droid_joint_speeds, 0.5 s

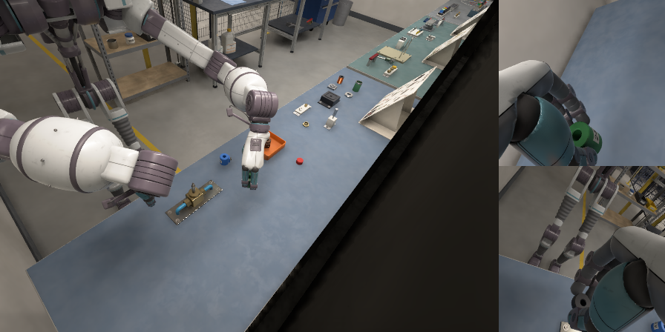R joints 104 19 -94 57 119 -109 -128, 753 -85 178, -1 0 -100, -98 18 1, 18, tips 22 39 153, 34 76 154, 9 78 154. L joints 74 35 -43 76 67 -70 -20, 871 213 148, 2 1 -100, -72 69 -1, 29, tips 22 -32 153, 30 -83 154, 6 -81 155. Torso joints 519. Camera 1213 -183 804, -43 50 -75, 68 73 9

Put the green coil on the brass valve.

[0.00, 0.00, 0.00, 0.00, 0.00, 0.00, 0.00, 0.98, 0.000, 0.000, 0.000, 0.000, 0.000, 0.000, 0.000, 0.000, 0.000, 0.03, -0.09, -0.06, 0.17, 0.42, -0.33, -0.67, 0.88, 0.000, 0.000, 0.000, 0.000, 0.000, 0.000, 0.000, 0.000, 0.000, 0.001]
